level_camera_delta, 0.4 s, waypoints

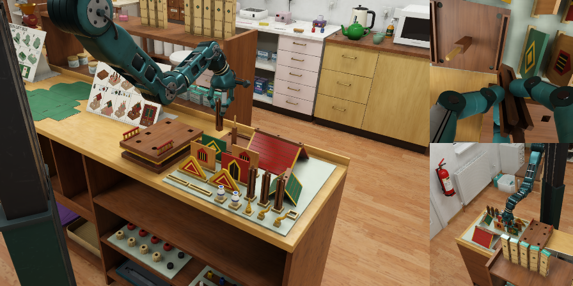R 35 584 1269, -3 100 -4, -82 -4 -57, 10, tips 0 -5 150, 17 10 151, -14 8 151. Base. Camera 1627, 1 50 87, 100 -2 0

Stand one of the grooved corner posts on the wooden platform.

R418513549502472501490t500504498i488493494m513493493 B500500500
